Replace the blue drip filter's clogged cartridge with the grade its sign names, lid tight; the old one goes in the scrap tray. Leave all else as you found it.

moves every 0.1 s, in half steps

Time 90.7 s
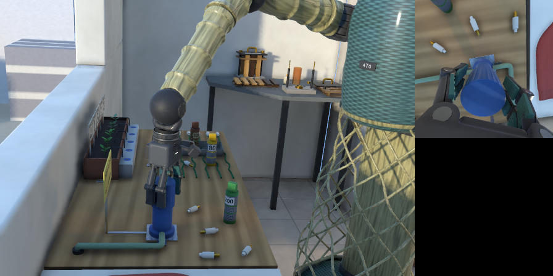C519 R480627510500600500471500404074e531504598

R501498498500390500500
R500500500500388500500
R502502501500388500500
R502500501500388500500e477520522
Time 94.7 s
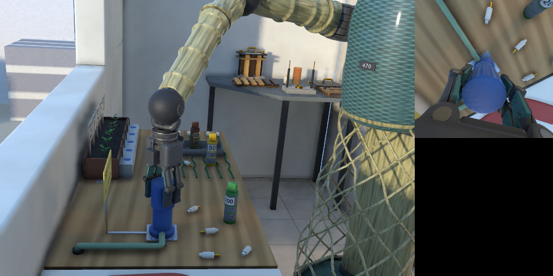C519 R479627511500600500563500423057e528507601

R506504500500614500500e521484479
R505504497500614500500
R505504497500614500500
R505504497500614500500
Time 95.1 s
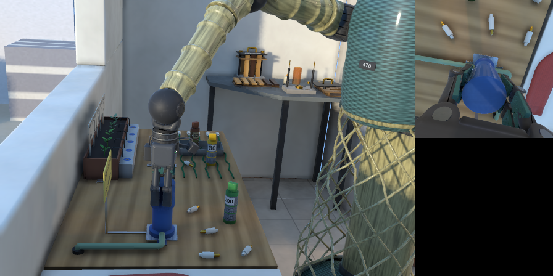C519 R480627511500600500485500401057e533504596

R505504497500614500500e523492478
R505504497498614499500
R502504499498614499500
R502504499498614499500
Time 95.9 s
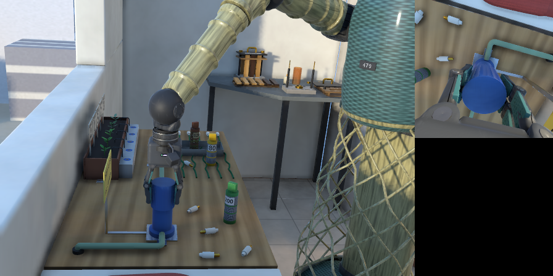C519 R480628511500600500400500501057e543501586

R501502498500552500500
R501502498500534500500
hold
hold
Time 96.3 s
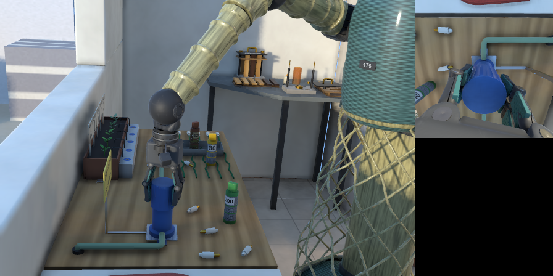C519 R480628511500600500402500521057e545501585

R501502498500500500517
hold
hold
hold
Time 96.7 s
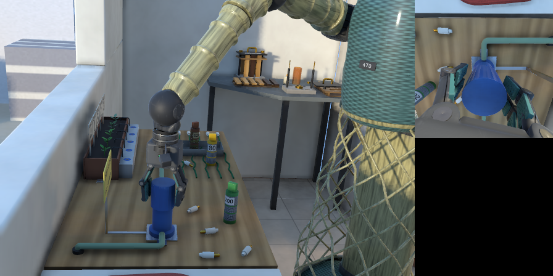C519 R480628510500600500402500521074e545501585

hold
R500498500500472500500
R500498500500428500500
R500500500500400500500
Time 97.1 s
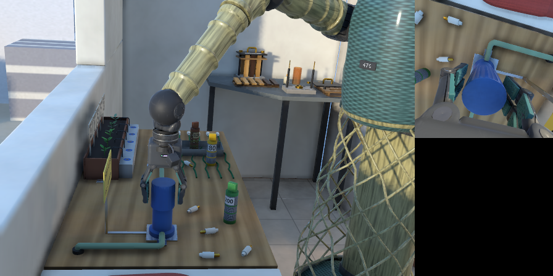C519 R480628510500600500401500486074e543501586

R500500500500392500500e468504530
R502500501500390500500
R500500500500392500500
R501500498500420500500
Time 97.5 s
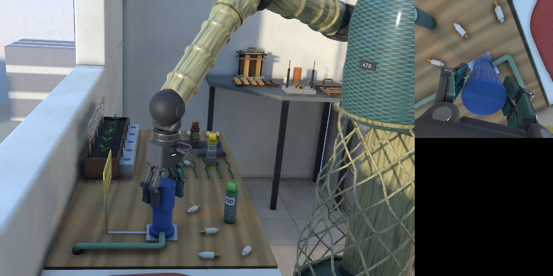C519 R480628510500600500440500420074e537502592

R501500498500462500500
hold
R501500502500500500471
hold
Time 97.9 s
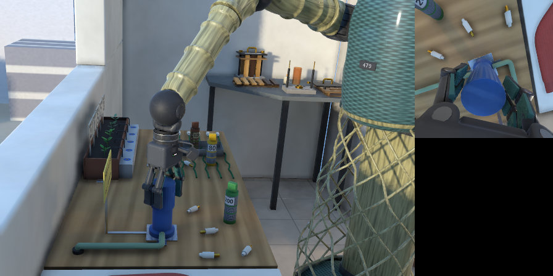C519 R480628510500600500448500415068e536503593

R500498500
hold
hold
R500500500500528500500
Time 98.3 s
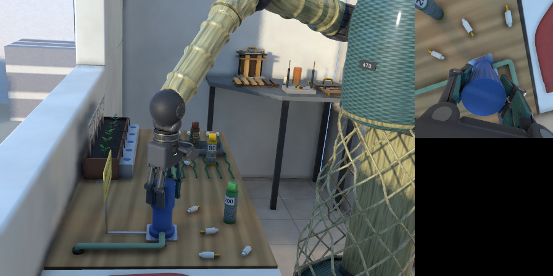C519 R480628510500600500445500416057e536502593

R500500500500572500500
R500500500500600500500e522494482
R500500500500608500500
R499500502500596500500
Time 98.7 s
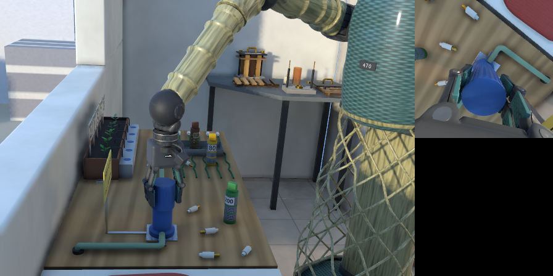C519 R480628510500600500404500472057e540502589

R499500502500574500500
R499498502502560501500
R499498502502556501500
R499498502500542500500
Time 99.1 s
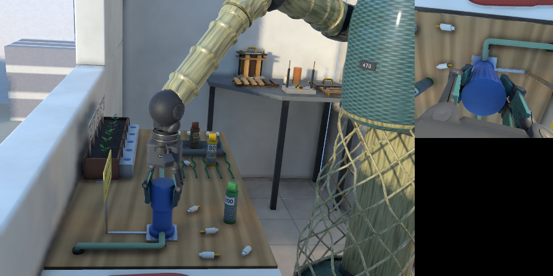C519 R480628510500600500401500517057e544501585

hold
hold
R501498502500500500517
hold
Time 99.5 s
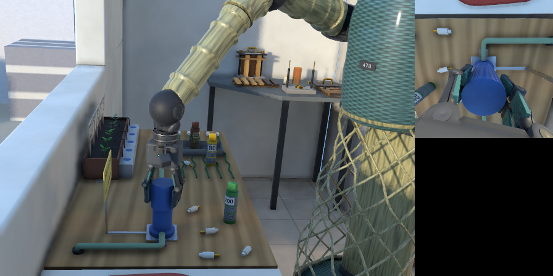C519 R480628510500600500402500521062e545501585

hold
R500498500
hold
R500500500502470501500
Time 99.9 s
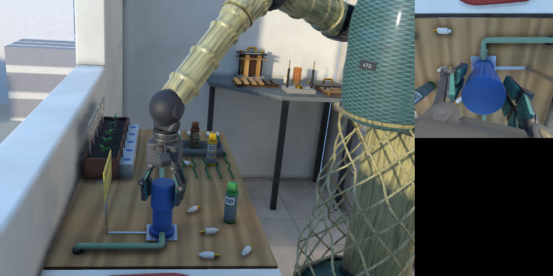C519 R480628510500600500402500519074e545501585

R502500501502428501500e478502518
R502500501500400500500
R500500500500392500500
R501500498500390500500
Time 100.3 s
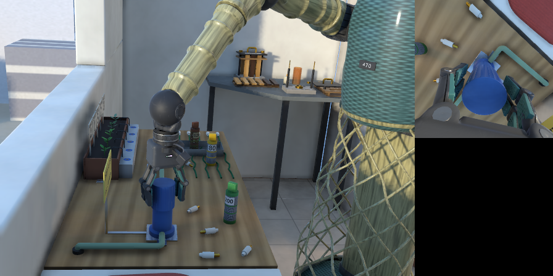C519 R480628510499600500414500448074e540501589

R501500498501390498500
R502500499501420498500
R500500500500464500500
hold
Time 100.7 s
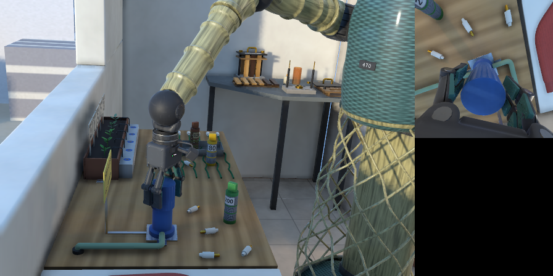C519 R480628510500600500447500415074e536503593

R502498501500500500471
hold
hold
hold
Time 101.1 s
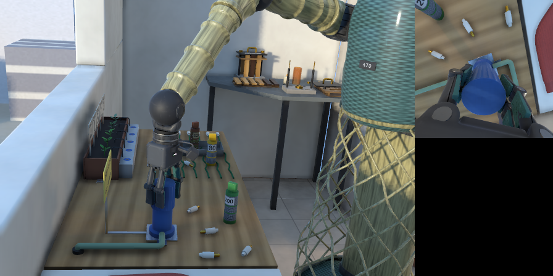C519 R480628510500600500447500415058e536503593

hold
R500500500500528500500e502500499
R500500500500572500500
R500502500500600500500
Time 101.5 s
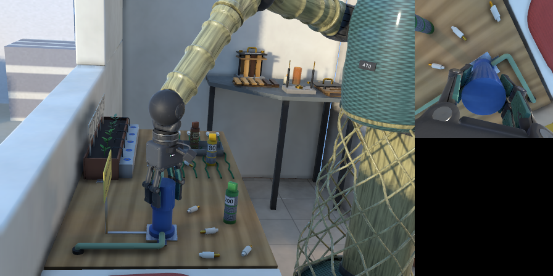C519 R480628510500600500422500438058e537502592

R500502500500608500500
R499500502500594500500e523496480
R499500502500574500500
R499500502499562502500
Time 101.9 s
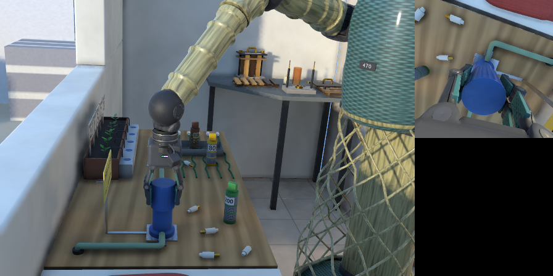C519 R480628510500600500400500497058e542502587

R499500502499556502500
R499500502500540500500
R501500502500518500500
hold
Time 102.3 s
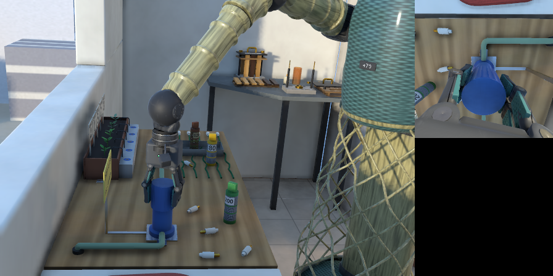C519 R480628510500600500402500521058e545501585

hold
R501500502502500501516
hold
hold
